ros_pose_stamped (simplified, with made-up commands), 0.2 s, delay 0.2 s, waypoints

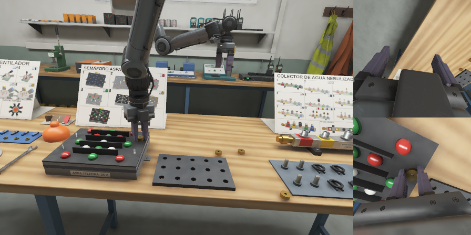R -29 -356 67, 0 1 -100, 97 22 0, 24. L 461 -51 271, 0 0 -100, 0 -100 0, 94. Base. Camera -104 -979 399, 30 88 -38, 95 -30 4
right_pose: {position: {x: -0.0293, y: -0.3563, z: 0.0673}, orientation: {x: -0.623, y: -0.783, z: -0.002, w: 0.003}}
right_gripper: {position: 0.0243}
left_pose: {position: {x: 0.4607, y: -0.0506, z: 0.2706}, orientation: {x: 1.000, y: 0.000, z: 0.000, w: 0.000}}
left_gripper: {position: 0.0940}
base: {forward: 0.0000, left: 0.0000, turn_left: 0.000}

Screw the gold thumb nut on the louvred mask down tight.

right_gripper: {position: 0.0363}
left_pose: {position: {x: 0.4606, y: -0.0505, z: 0.2706}, orientation: {x: 1.000, y: 0.000, z: 0.000, w: 0.000}}
base: {forward: -0.0005, left: 0.0003, turn_left: 0.000}
